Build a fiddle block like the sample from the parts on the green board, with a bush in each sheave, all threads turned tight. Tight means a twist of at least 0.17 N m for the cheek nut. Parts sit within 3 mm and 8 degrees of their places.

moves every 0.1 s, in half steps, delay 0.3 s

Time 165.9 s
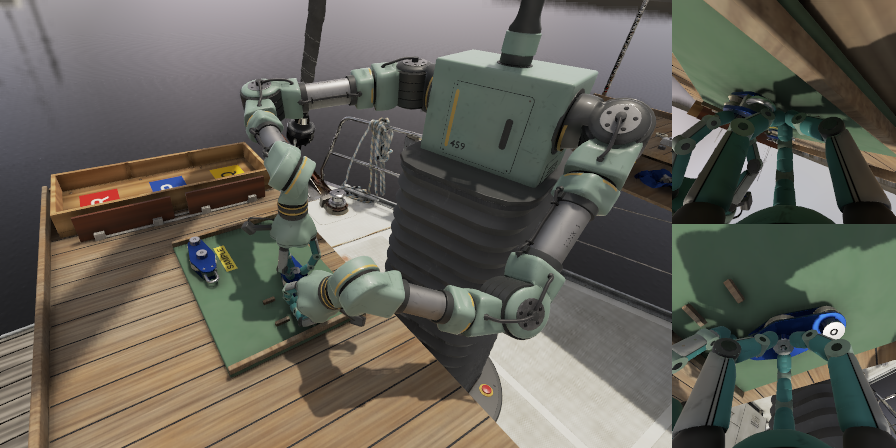C535 R487642406500600500549500587018t500483646i514508646m484510646e465571472 L489646387451571551507561421000t500509646i506498646m493498646e587620365

R502494502500566500500t500524485i472485479m527479478
R502496502500566500500t500525485i469484477m529482478 Li497503498m505503498
R502494500500568502500i468483475m530484477
R502494500500568502500t500525484m531485477
R502494500500568502500t500525485m531485477 Lm505503497
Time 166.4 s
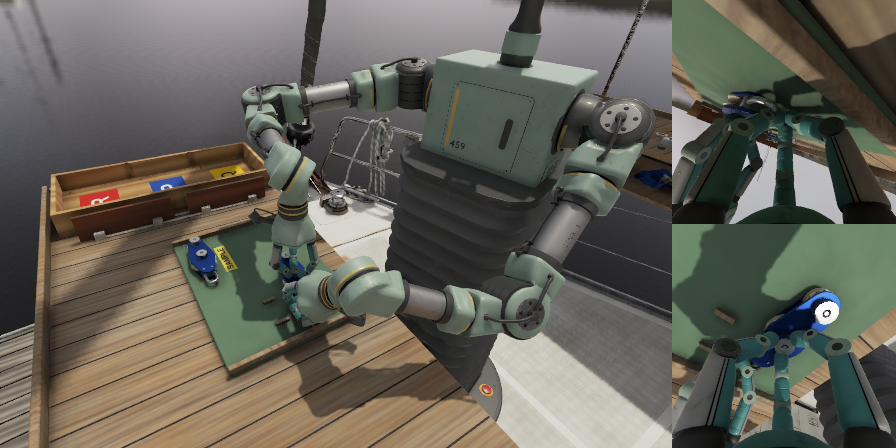C535 R487642406500600500581500558017t500485645i515508646m484505645e465574473 L489646387451571551506561421000t500509646i506497646m493498647e587620365

R502494500500564500500i468485475
R502494500500554500500i466486475
R504496501500540500500t500522487i468490478m526481480
R504496501500530500500t500515492i473495485m519483487
R504494499500524500500t500516491i471495483m519481485
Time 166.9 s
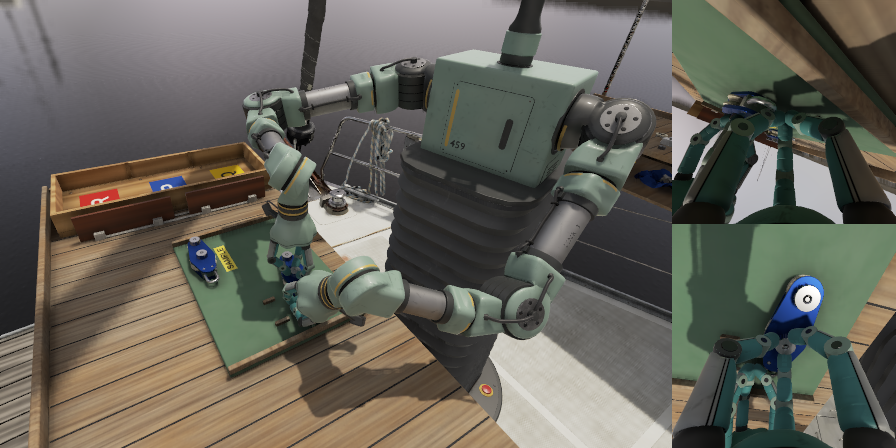C535 R487642406500600500598500519016t500486645i517504645m486510645e465578473 L489646387451571551507561421000t500509646i506498646m493498647e587620365

R502494500500524500500t500518489i468494480m522479482
R502496500500526502500t500520488i466494478m524477479
R502496500500536502500t500521487i464494476m525476477
R502496500500548502500
R502496500500558500500i464495477m525474478
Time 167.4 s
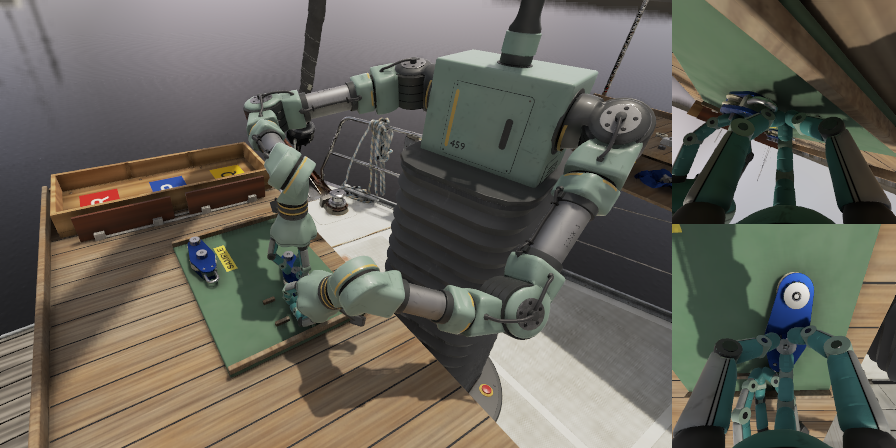C535 R487642406500600500600500501016t500486645i517503645m487512646e466579473 L489646387451571551507561421000t500509646i506498646m493498647e587620365

R502496500500562500500i463496476m524474477
R502496500500554500500m524472477 Li498503498
R500496498500544502500t501520488i462497476 Lm504503497
R500496498500532502500
R500496498500528502500t501520488i462498476m524471476 Lt500497498
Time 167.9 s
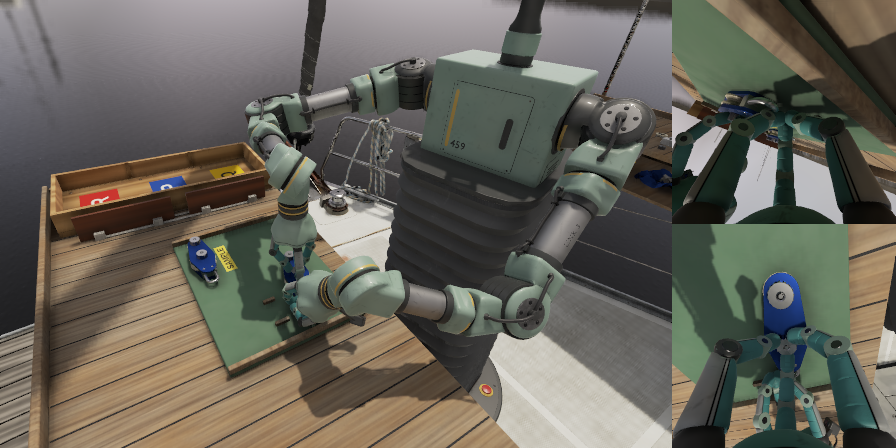C535 R488642407500600500596500471016t500487644i517503645m487513645e466581473 L489646387451571551506561421000t500509646i505497646m493498647e587620365

R502498500500494500500 L502498500
Rt501520488i461500476m523469476
hold
Rt501520488i461501475m523469475 Lt500497499
Rt501520488m524469475 L504498501
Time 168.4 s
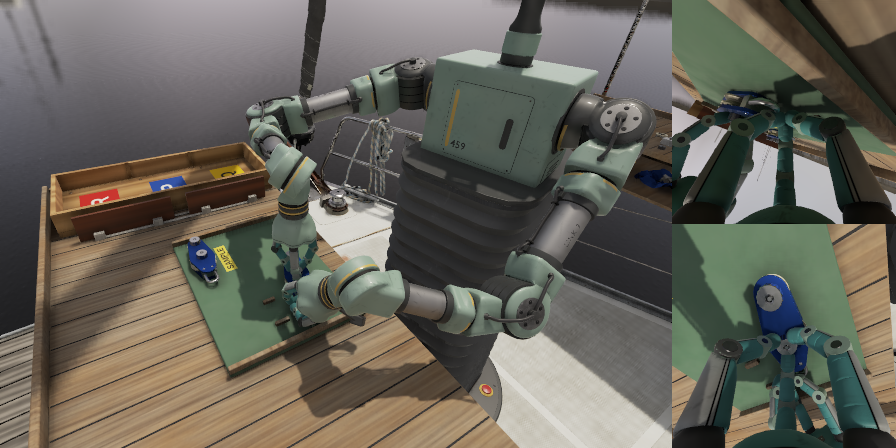C535 R488642407501600501591500459016t500487644i516503645m487513646e467583473 L489646387451571551507561421000t500509646i505497646m493498646e587620365

R502498500t501520488i461501475
Rt501519489m524469475 L504498501
Rt502519489i461501476
Rt502519489
Rt502519489 Li499503499
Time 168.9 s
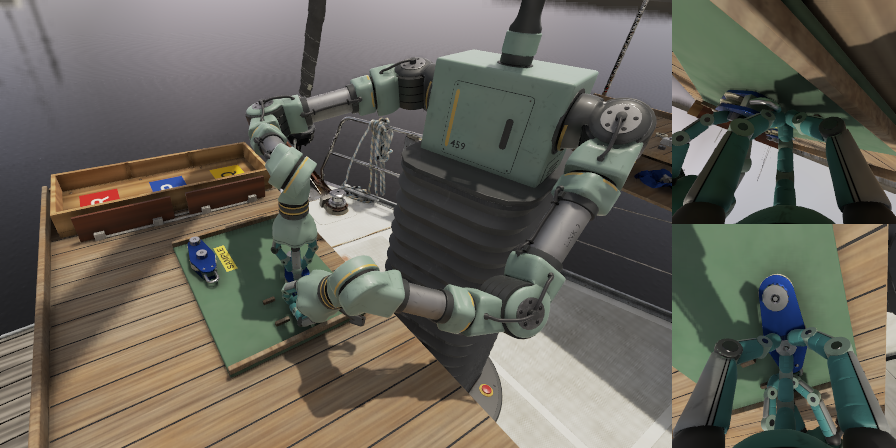C535 R488642407501600500593499462016t500487644i515505645m485512646e466582474 L489646387451571551506561421000t500509646i505498646m492498646e587620365

Rt501510495i478496489m516483489
R498496498500504500500t500499500i500499500m501500500
Rt500498500i502500500m500501500
R498496498500502502500t500497500i502502500m498501500 Li499503498
R502484500t500497500i501503499m497501500 L502486498
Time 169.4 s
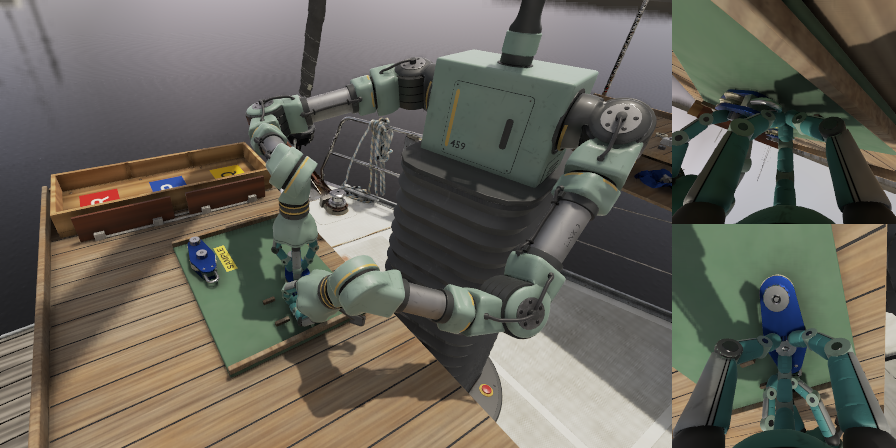C535 R488642407501600500592499462017t500487645i516506646m484512646e466582474 L489646387451571551506561421000t500509646i505497646m492498646e587620365

R504464499t500491501i505506500m493503500 L499460496
R501434504496498501500t500482501i514512500m486507500 L508428483
R494406511488498500500t500481501i515512500m487506500 L525400462
R483392523476500499500i511508501m490504500 L550388440t500499500i503500501m500501500
R471392535460500500500i504503500 L572388425t500498500i501501501m501501500
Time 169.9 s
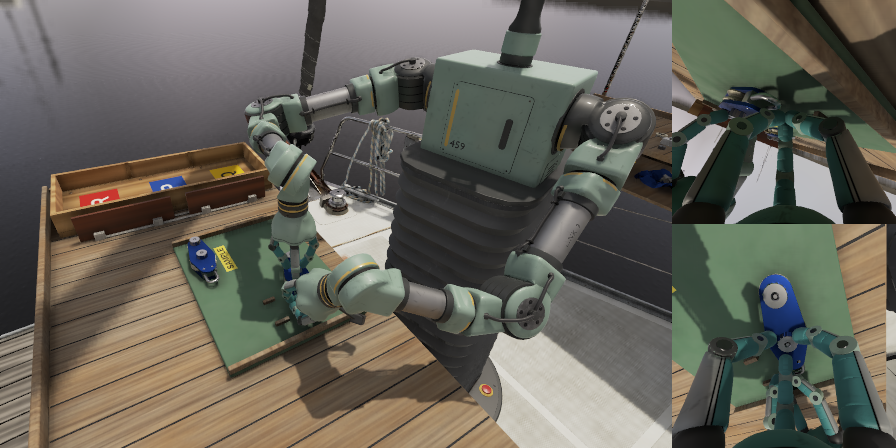C535 R487638407500600500592500461035t500476646i523511646m477516646e466580473 L489642386451571551507561421000t500509646i507498646m493498646e586618364

R462404546445500500500t500497500m498500500 L580400422
R457416553436500501500 L573416431t500496500
R451422556432500502500 L555440450t500498498i500501498m502502498
R450424558432500504500 L534462471t500497498i498502497m504503497
R451428554438500503500 Li498503497m504504497
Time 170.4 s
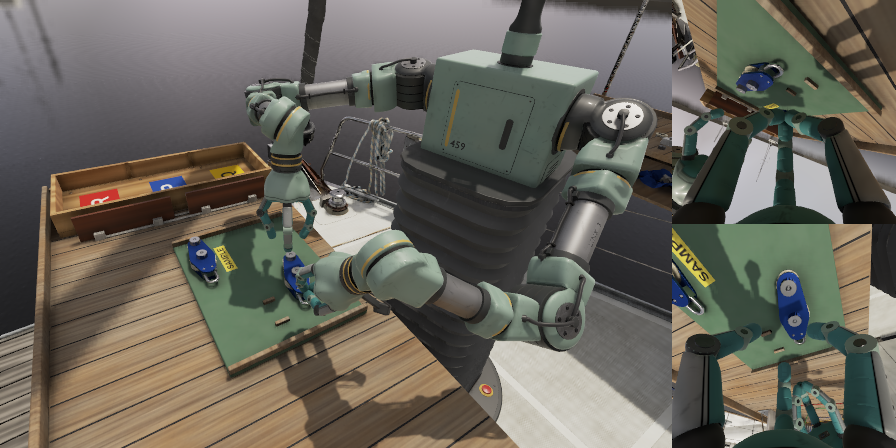C535 R482619412501597474592490463060t500462646i533519646m467519647e464575494 L500623373451571550507561421001t500509647i508497647m492498647e593610350

R457434549448500503500 Lt500497498
R467448535462500501500 Li498503499
R481466521
hold
R498492502
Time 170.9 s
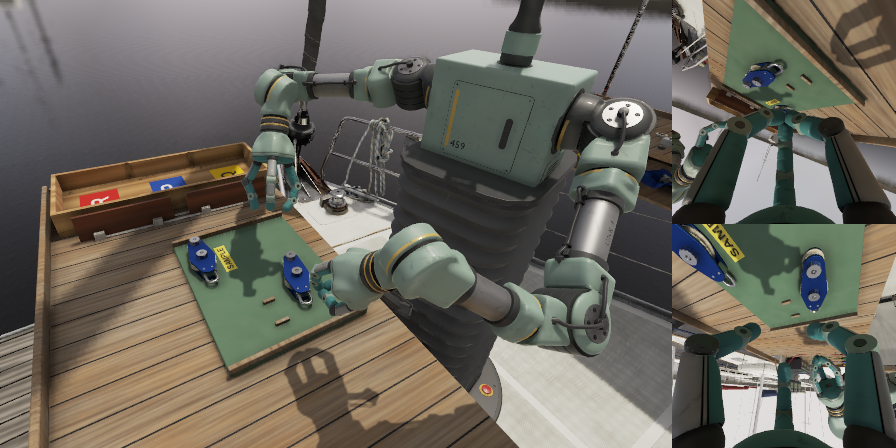C535 R472606421499580440593478469060t500462646i533519646m467519647e471572525 L504618370451571551506561421000t500509646i508498645m493498646e596608347

hold
hold
hold
hold
hold
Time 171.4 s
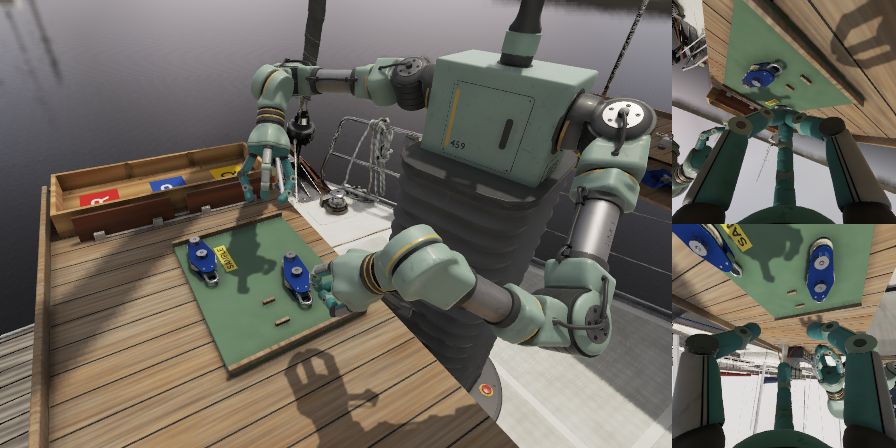C535 R471604422499577436592476470060t500462646i533519646m467519647e473571529 L504618369451571551506561421000t500509646i508498646m493498646e596608347

L502498502i497503499
hold
Li497503498m503503498
hold
L504498501
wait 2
L515484490i498502499m503502498
L525468480t500505500i505498500m495498500
L534454471t500520501i519490501m482490501e515480480
L536452469t500527501i527485501m473485501
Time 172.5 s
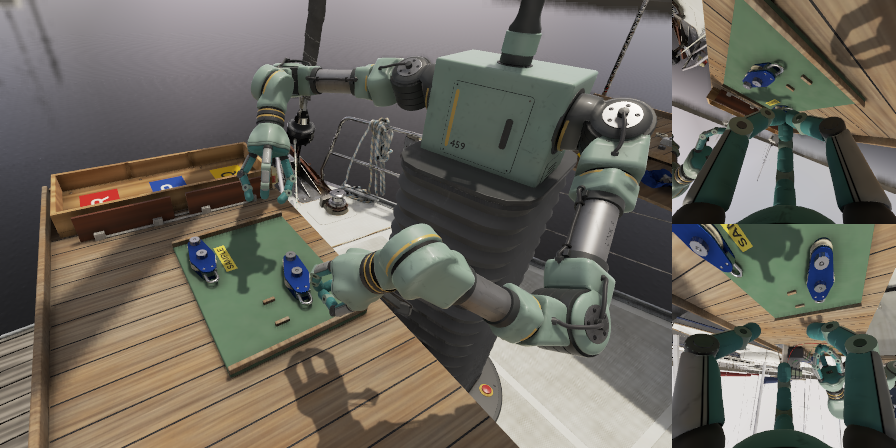C535 R471604422499577436592476470060t500462646i533519646m467519647e473571529 L504618370451571551506561421000t500509646i507499646m493499646e596608347

L529464476t500524500i524486501m476486501
Li514491500
L509490495m494495499
Li501498500
Li500498500
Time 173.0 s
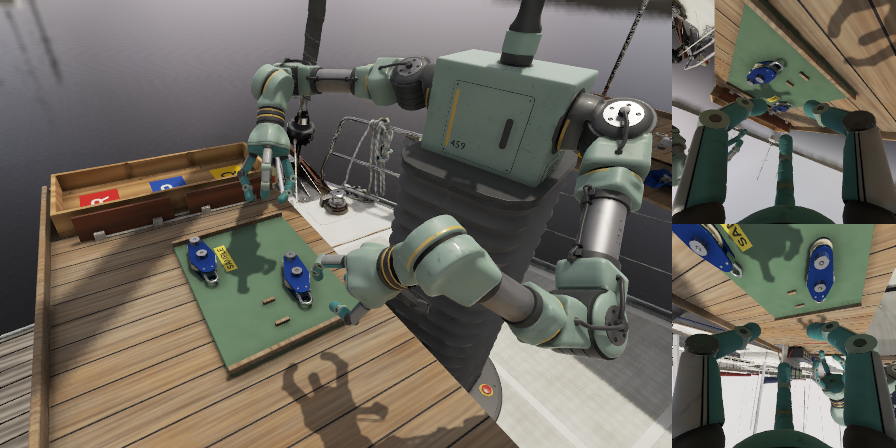C535 R471604422499577436593476470060t500462646i533519646m467519647e473571529 L509612365451571551506561421054t500536647i532485647m469485647e599605344

Lm500499500
Lt500499500i499499500m501499500
hold
hold
hold
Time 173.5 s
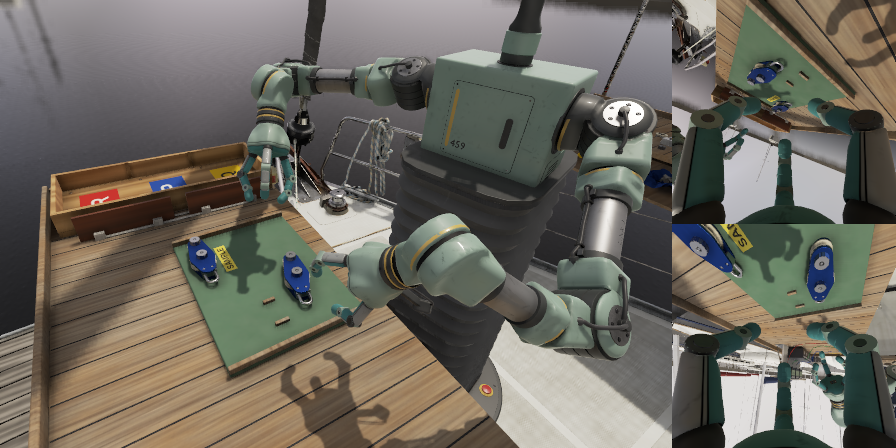C535 R471604422499577436592476470060t500462646i533519646m467519647e473571529 L510611364451571551506561421062t500539646i534482647m466482646e600604343

hold
hold
hold
hold
hold
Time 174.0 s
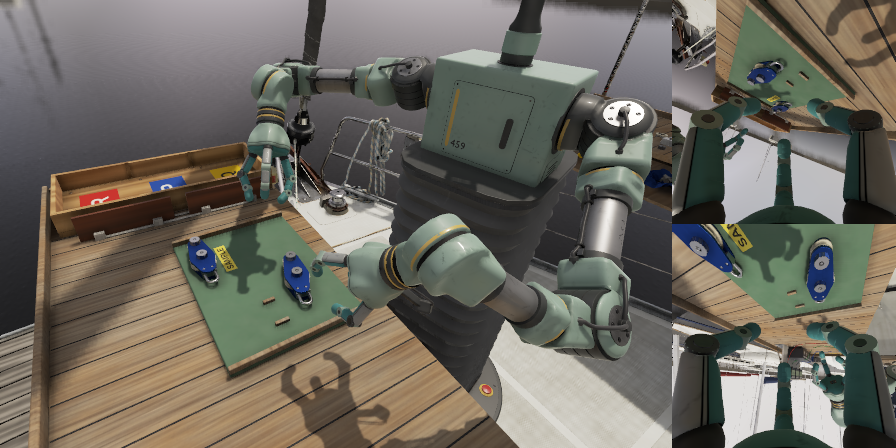C535 R471604422499577436592476470060t500462646i533519646m467519647e473571529 L510611364451571551506561421061t500538646i534481647m466481646e600604343

done
